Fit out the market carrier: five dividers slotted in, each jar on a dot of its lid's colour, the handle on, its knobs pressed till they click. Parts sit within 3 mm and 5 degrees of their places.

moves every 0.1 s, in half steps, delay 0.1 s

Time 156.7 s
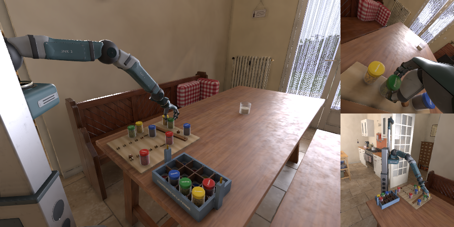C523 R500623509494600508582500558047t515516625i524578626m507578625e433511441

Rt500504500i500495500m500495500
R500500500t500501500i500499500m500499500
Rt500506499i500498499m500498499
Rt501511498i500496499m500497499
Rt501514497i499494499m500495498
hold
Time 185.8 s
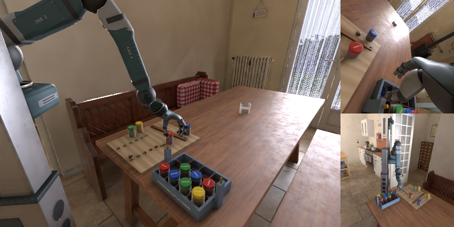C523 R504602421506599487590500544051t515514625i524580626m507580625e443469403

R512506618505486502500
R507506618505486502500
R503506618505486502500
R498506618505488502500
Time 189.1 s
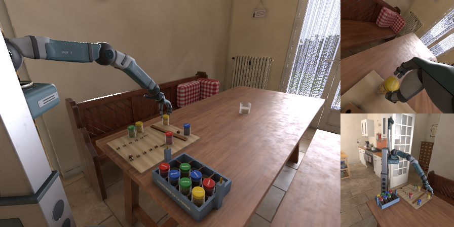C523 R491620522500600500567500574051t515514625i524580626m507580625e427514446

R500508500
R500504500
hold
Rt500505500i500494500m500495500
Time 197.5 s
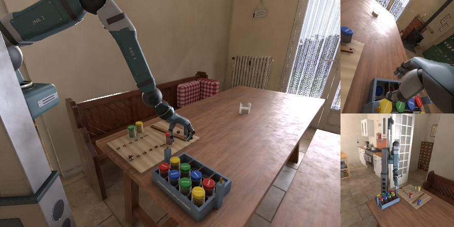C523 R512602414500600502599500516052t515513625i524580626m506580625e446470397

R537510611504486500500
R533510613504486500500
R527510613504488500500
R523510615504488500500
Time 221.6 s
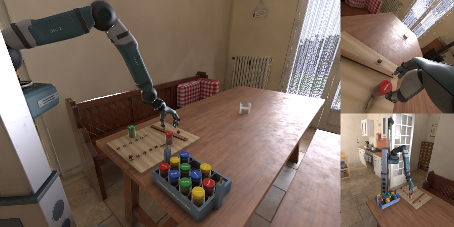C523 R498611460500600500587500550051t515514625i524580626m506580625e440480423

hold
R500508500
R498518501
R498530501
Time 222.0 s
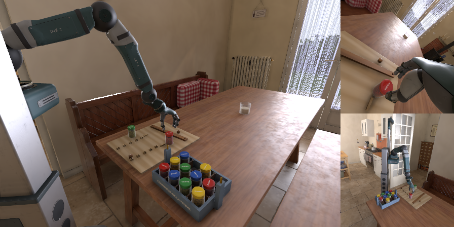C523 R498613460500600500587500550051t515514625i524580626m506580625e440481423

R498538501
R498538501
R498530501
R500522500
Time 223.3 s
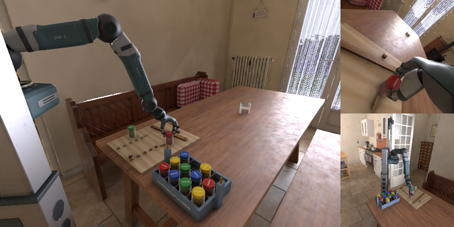C523 R497623460500600500587500550042t515518625i524575626m506575625e443490425

Rt500502500i500499500m500499500
Rt500508498i499497499m500499499
Rt501514498i499495499m500497499
Rt501514497i499494498m500495498
Rt501514498i499492499m500493499
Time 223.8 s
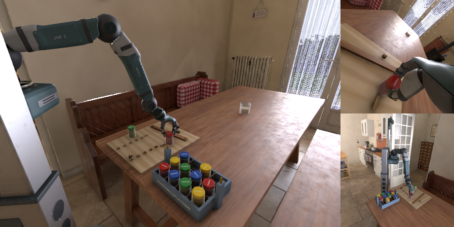C523 R497623460500600500587500550040t515520624i524574626m506575625e443490425

hold
hold
R500488500m500494498
R501474497
R509456487500502500500
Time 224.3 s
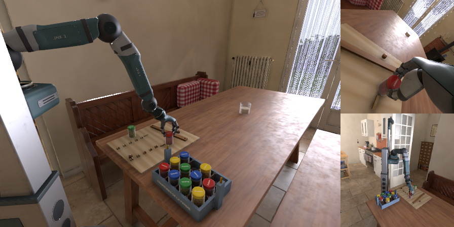C523 R497622460500600500587500550039t515520625i524574626m506574625e443489424

R520444473500506500500
R538448444500512500500
R551460421500518500500
R556470407500520500500
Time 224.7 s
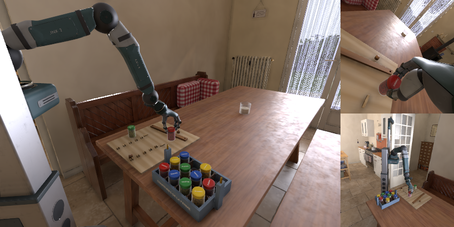C523 R501612455500600500589500546039t515520625i524574626m506574625e442481420

R554472404500520500500
R551470401500520500500
R549470397500522500500
R544472395500520500500
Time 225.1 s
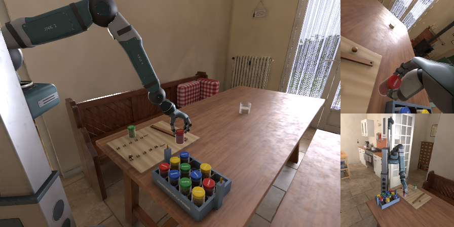C523 R512606435500600500595500532039t515520625i524574626m506574625e446477409

R540470393500520500500
R536470393500520500500
R530474395500520500500
R524486407500516500500
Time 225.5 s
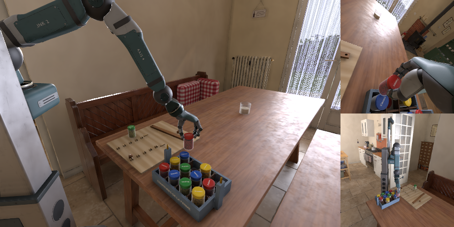C523 R521600414500600500598500517039t515520625i524574626m506574625e447473397

R517500423500514500500
R509516454
R504522480
R500518496
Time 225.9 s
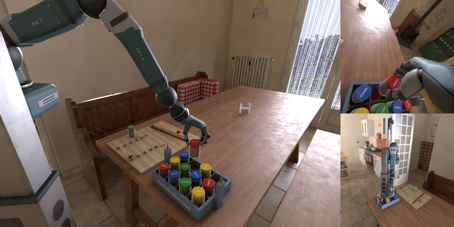C523 R525600399500600500600500507039t515520625i524574626m506574625e448474389

R499510498
R499504498500500500500
hold
R500500500
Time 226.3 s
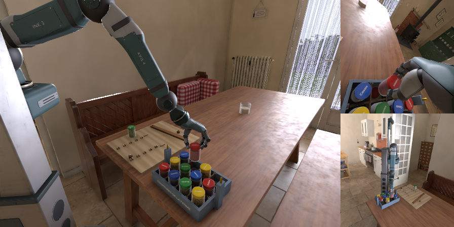C523 R525603398500600500600500507039t515520625i524574626m506574625e449476389

R500500500
hold
hold
R500508500
R498522501
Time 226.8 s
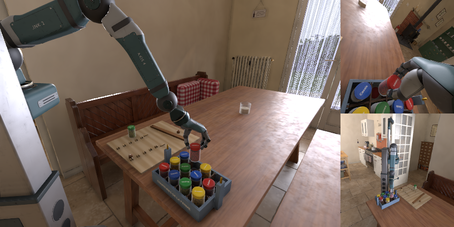C523 R525603398500600500600500507039t515520625i524574626m506574625e449476389

R498540501
R498554501
R501560502
R501558502
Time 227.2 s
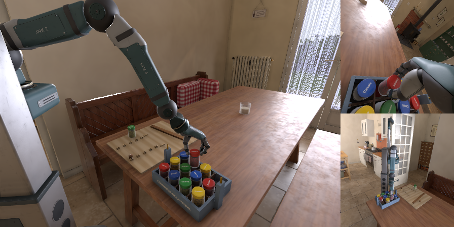C523 R525613398500600500600500507039t515520625i524574626m506574625e452482389

R498546501
R498530501
R500516500
R500508500
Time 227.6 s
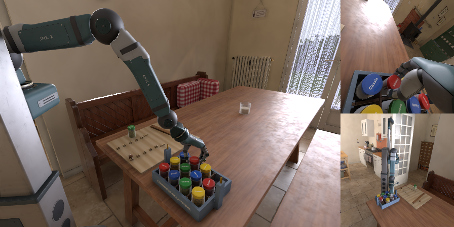C523 R525621399500600500600500507039t515520625i524574626m506574625e454491389

R499504498
R500502500t501510498i500495499m500496499
R498502501t500504500i500498500m500498500
R498502501t500499500i500501500m500501500
Rt500497500i500503500m500503500
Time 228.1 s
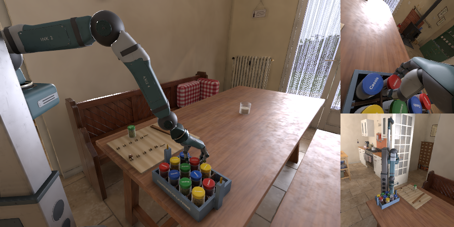C523 R525622398500600500600500507040t515519625i524574626m506574625e454492389

Rt500495500i500505500m500505500
Rt500494500i500506500m500507500
Rt500496500i500504500m500503500
Rt500499500i500501500
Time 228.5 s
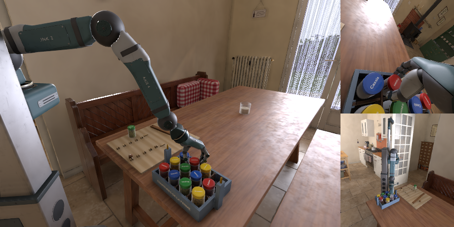C523 R525623398500600500600500507051t515514625i524580626m506580625e454493389

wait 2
R500488500
R498474501
R497456508500498500500
R493446523500496500500
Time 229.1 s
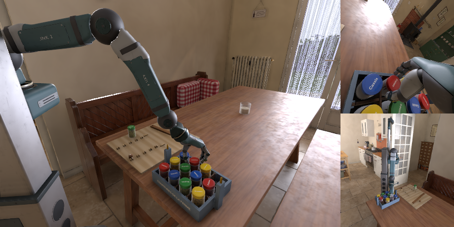C523 R524620399500600500600500507051t515514625i524580626m506580625e454490389

R478454552500490500500
R465472581500484500500
R457488596500480500500
R451494598500480500500
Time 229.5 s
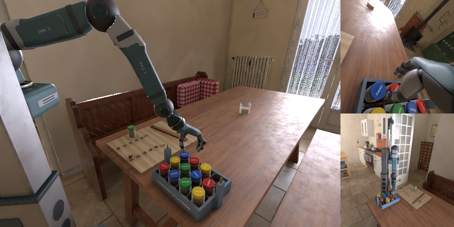C523 R520611408500600500599500514051t515514625i524580626m506580625e451481394

R447496598500480500500
R441498596500480500500
R439498595500480500500
R435496592501480502500
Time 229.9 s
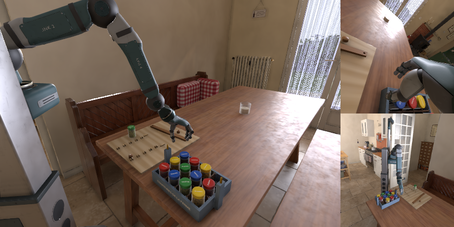C523 R510610428501600500596499529051t515514625i524580626m506580625e447478406

R432496590501478502500
R426496588500478500500
R425496584500478500500
R420498580500478500500
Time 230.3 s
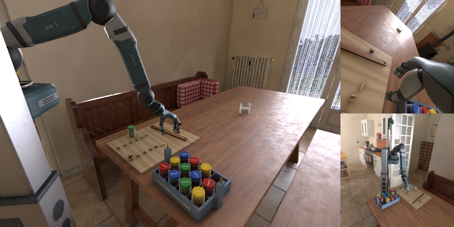C523 R496610446501600500590500543051t515514625i524580626m506580625e442475416

R417498577501478502500
R413496574501478502500
R412496570500478500500
R409498565500478500500
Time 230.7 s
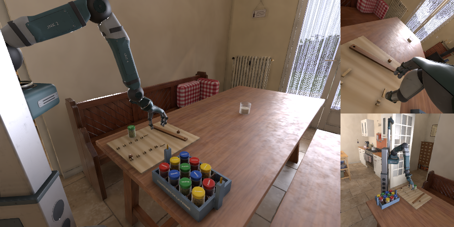C523 R479609461500600500582500557051t515514625i524580626m506580625e434473427

R405498560501478502500
R403496557501478502500
R399496552500476500500
R401498547500476500500
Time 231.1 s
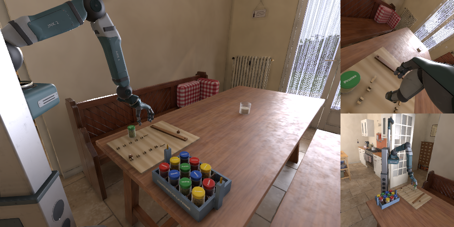C523 R460608474500600500572500569051t515514625i524580626m506580625e426470436

R410500538500480500500
R425502529501484502500
R451510519501490502500
R476518509
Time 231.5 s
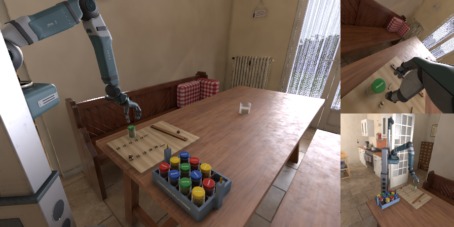C523 R442608481501600500561500579051t515514625i524580626m506580625e417469443

R493518503
R496510502
R499504503
hold
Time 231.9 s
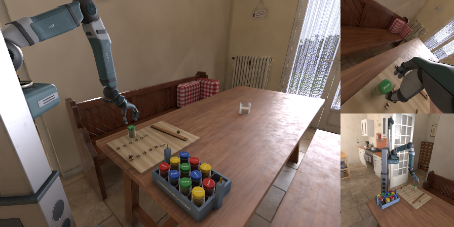C523 R439611482500600500559500581051t515514625i524580626m506580625e416472445

R500502500
hold
hold
hold
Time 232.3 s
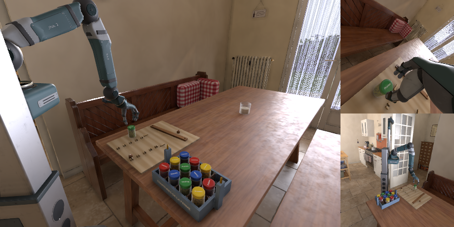C523 R439612482500600500559500581051t515514625i524580626m506580625e416472445

R500508500
R500518500
R500530500
R500536500
R500536500499498498500
